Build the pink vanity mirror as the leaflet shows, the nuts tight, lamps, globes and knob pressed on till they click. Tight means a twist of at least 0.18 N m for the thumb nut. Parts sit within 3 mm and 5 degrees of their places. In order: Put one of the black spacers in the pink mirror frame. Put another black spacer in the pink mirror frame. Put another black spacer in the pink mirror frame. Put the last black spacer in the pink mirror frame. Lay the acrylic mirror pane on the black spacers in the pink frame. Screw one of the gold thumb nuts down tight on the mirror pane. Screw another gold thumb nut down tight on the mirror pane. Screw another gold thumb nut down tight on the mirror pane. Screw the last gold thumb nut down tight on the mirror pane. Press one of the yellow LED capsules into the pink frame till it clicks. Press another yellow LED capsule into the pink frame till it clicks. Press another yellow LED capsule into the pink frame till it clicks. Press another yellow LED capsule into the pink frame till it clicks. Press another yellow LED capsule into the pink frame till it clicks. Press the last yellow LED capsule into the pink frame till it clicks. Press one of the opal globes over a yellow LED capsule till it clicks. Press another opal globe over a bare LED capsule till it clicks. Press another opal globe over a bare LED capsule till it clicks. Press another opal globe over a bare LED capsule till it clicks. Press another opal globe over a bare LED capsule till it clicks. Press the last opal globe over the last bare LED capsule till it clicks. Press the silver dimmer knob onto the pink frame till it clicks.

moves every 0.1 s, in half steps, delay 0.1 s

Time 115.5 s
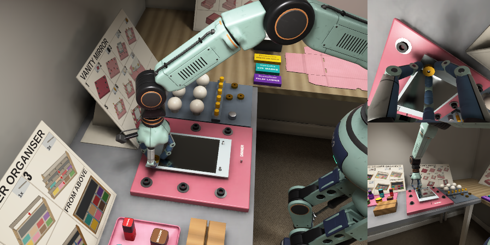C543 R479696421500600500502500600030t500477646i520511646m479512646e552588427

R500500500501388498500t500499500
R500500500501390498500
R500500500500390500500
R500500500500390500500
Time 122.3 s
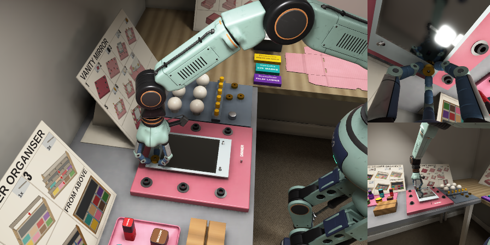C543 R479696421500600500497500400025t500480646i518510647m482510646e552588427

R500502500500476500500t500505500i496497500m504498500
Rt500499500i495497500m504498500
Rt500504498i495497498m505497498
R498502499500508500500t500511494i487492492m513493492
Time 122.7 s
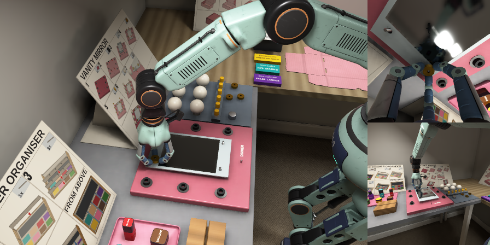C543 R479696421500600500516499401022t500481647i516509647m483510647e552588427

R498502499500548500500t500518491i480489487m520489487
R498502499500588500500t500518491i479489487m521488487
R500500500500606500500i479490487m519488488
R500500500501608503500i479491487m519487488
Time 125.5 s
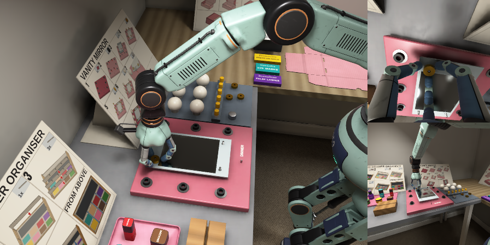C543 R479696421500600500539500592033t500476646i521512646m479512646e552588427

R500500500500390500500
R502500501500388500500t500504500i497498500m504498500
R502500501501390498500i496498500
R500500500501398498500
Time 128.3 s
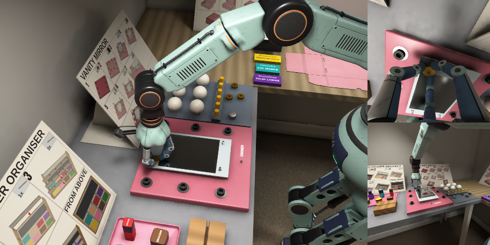C543 R478696421501600500538500593017t500484645i516504645m487512645e552588427

R502498501499516502500t501524485i462496475m526470473
R500498500499516502500
R500500500500494500500t501524485i462497475m525469473
R500500500501488498500
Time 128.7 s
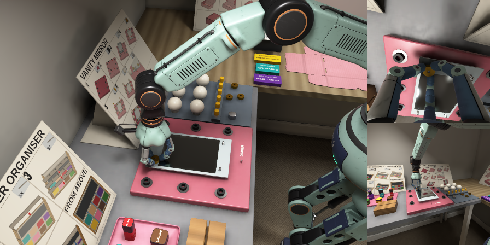C543 R478696421500600500546500589017t500484645i516504645m487512645e552588427

Rt501524485i462498475m525468472
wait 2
Rt501513493i479495488m516482488
Rt500501500i500499500m501500500
Rt500498500i502501500m498501500
Rt500496500i503503500m496502500
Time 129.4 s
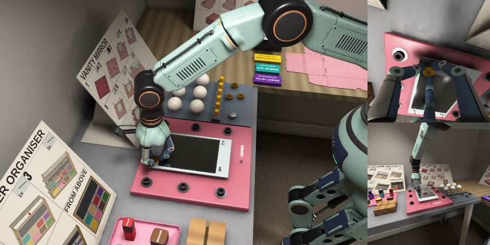C543 R478696421501600500541500591018t500483645i516504645m486512646e552589427

Rt500496500i502503500m496501500
Rt500497500
Ri501502500m497501500
hold
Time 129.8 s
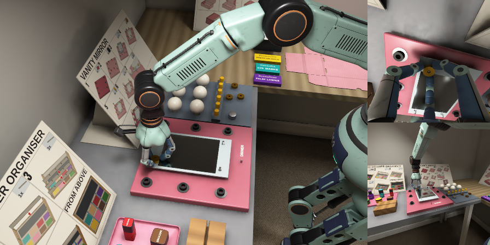C543 R478696421501600500542500591027t500479645i519507645m483514646e552589427

R500490500
R500474500
R507458509500494500500i501502500m499499500
R523448525500480500500t500498501i501503501m499498501
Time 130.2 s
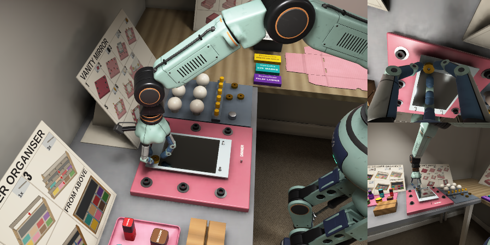C543 R479693421501600500541500591029t500479645i520508645m481514646e553587427

R541454544500464500500i501503501
R557472565500450500500t500498501i501503501m499499501
R567490579501440498500
R572498583501438498500t500499500
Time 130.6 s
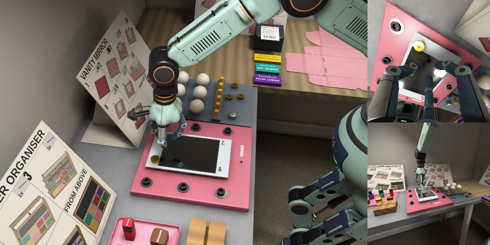C543 R489685432500600500512500599031t500477646i521511646m479513647e559574432

R571502581501438498500
R570504582501436498500t500499500
R569506580501438498500
R570506582501438498500
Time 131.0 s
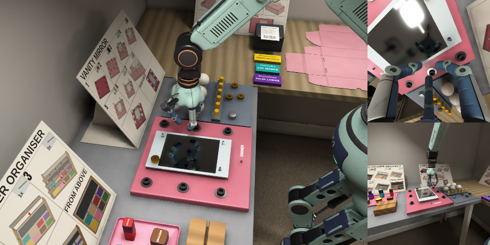C543 R504685450500600500466500594033t500476646i521512646m479513647e566564441

R572508583501438498500
R571510581500436500500
R570510578500436500500
R569510580503438499500
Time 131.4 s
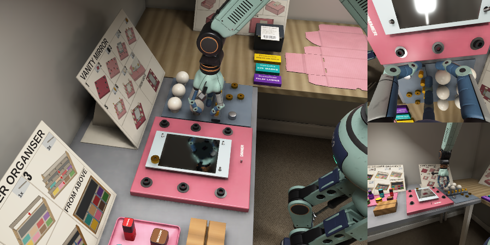C543 R520687468499600500426500568033t500476646i521512646m479512647e573559450

R571512581503438499500
R571516581501438498500
R571516581501436498500
R571518581501436498500
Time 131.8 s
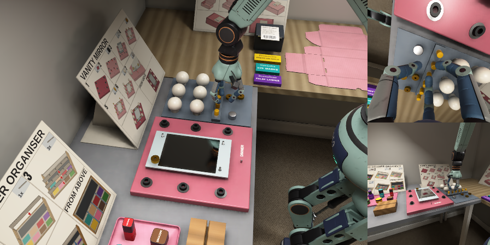C543 R536690485499600500404499528033t500476646i521512646m479513647e579556459

R566520577501436498500
R559520568503438499500
R547520553503444499500
R530518534501456498500
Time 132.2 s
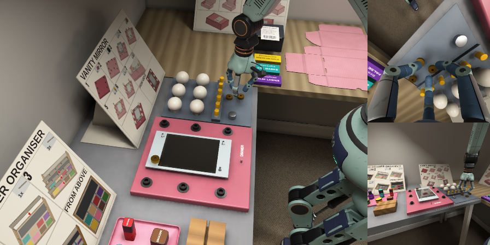C543 R549694501499600500402499481033t500476646i521512646m479513647e583557468

R515514516500472500500
hold
hold
hold
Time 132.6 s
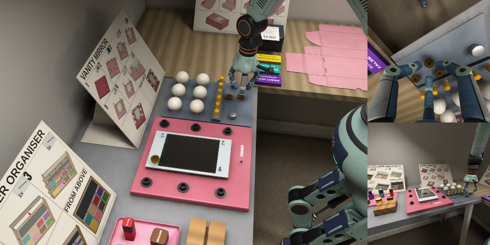C543 R552696504499600500407499464033t500476646i521512646m479513647e583559472

R498518499501500498500
R496534499
R496534499
R498526499t500504500i496498500m504497500
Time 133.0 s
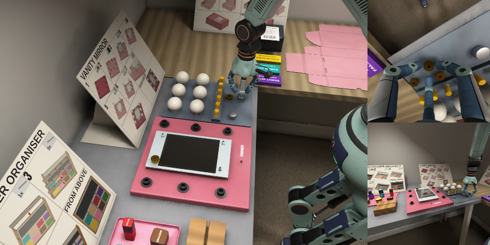C543 R552701504500600500407500464033t500476646i521512646m479513647e581562473

R500516500
Rt500505500m505497500
R500502500t500505500i496498500m505497500
Ri496498500m505497500
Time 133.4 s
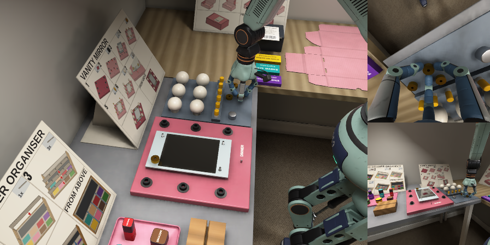C543 R552704504500600500406500465024t500480646i518510646m483510647e579564475

Rt500499500i496498500m501500500
Rt500503499i497498499m504498498
R500498500t500506497i494496496m508495495
R499484497t500509496i491495495m511494494
R498468489500498500500m510494495
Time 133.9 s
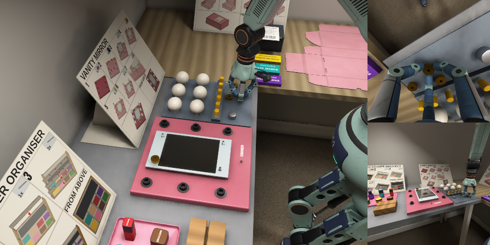C543 R552704504500600500406500465021t500481647i516509647m484509647e579564475

R489462460500482500500
R479464429500460500500i491494495
R472468405500436500500
R470474398500418500500t500508497i490494495m510494495
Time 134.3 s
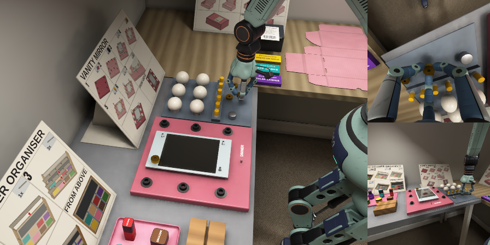C543 R549697496500600500413500451020t500482646i516509646m485509646e581558467

R470480394500410500500m511493495
R470484394498408499500
R469486391498408499500
R470486394498410499500
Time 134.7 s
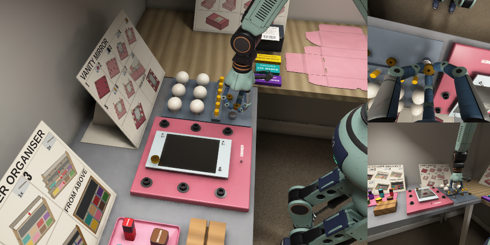C543 R543692473500600501461500408020t500482646i516509646m485508647e581553454

R470488394500408500500
R469490396500412500500
R469492391498410499500
R468494393498410499500
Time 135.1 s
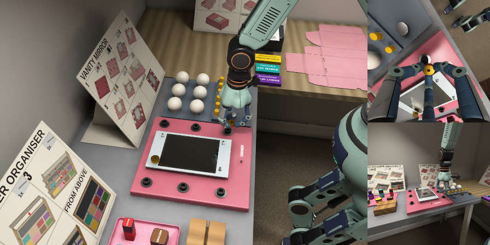C543 R536689450500600501528501404020t500481646i516509646m485508647e579552442

R470498394498410499500
R469500396498412499500
R473502403498412499500
R476506417498414499500
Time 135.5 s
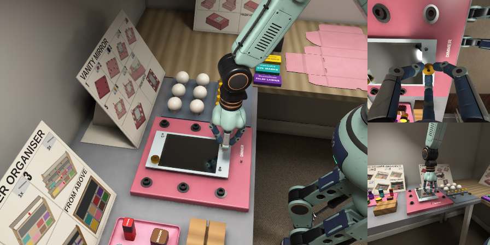C543 R529689426500600501583500444020t500481646i516509646m485508647e577553431

R484510443499430502500
R491512467499450502500
R495508483498472499500
hold
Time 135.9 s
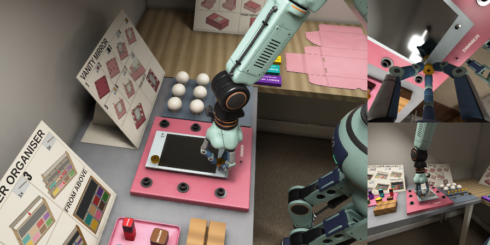C543 R526691413500600501600500494020t500481646i516509646m485508647e574557424

hold
hold
R501500503
R502504505
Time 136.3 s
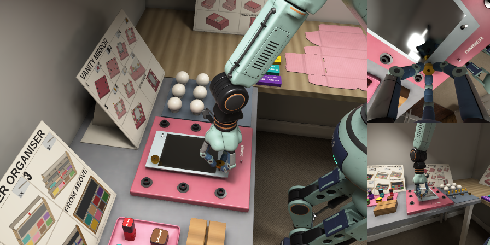C543 R525691412500600500600500498020t500481646i516509646m485508647e573557424

R503508503
R501508503
R500508500
R500508500t500509496i491493495
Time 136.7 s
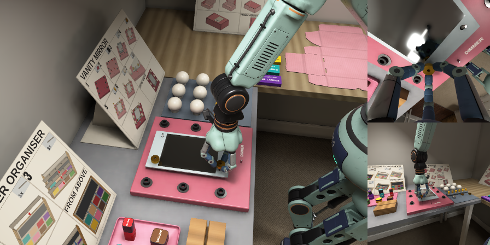C543 R526692413500600500600500498020t500481646i516509646m485508647e573558424

R500508500
R500508500
R500508500
R500508500
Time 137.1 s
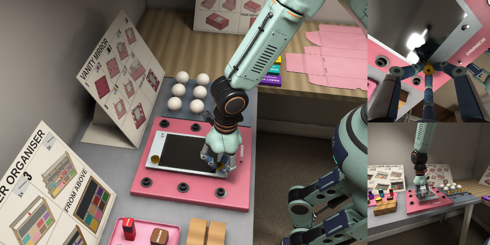C543 R526694413501600500600500498020t500481646i516508646m485508647e572559424

R500508500
hold
hold
R500502500500546500500t500510495i487493493m512492493
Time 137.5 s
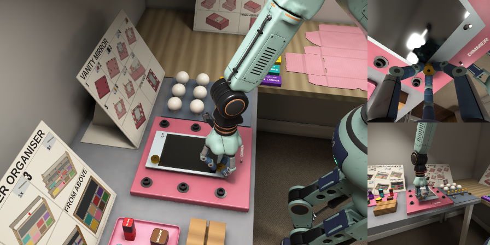C543 R526695413500600500600500498020t500482646i516509646m485508647e571559424

R498502499499592502500t500516492i481489488m519488488
R497502501500608500500i479489487m520487487
R499502502500610500500t500516492
R499502502500610500500
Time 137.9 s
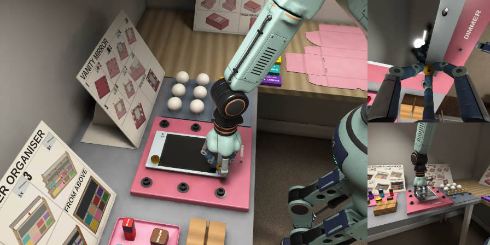C543 R526695413500600500585500447019t500482646i516508646m486508646e571560424

R500502500500610500500
R499502502500610500500
R499502502500612500500
R500502500497612501500
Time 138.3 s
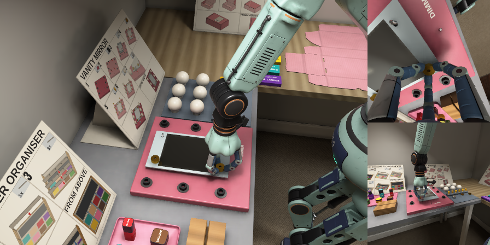C543 R525695413500600500519500402018t500483646i516509646m486507646e571560424

R500502500497610501500
R501502503500612500500i480488488m520490488
R500502500500610500500
R500502500500610500500
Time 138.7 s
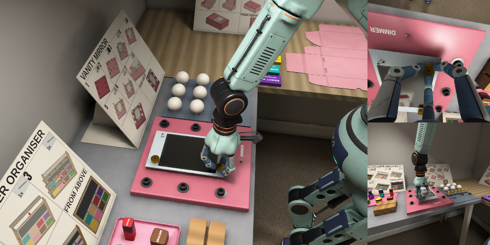C543 R525695413500600500439500421018t500483646i516509646m486507646e571560424

R502502501498610499500
R502502501497610501500
R500502500499610502500
R501502498500610500500
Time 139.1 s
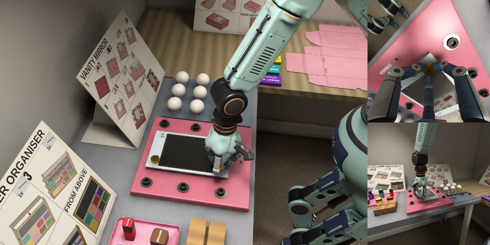C543 R526695414500600500400500491018t500482646i516508646m486508646e571559424

R501502498500612500500
R500502500500608500500
R501502498499608502500
R501502498499612502500
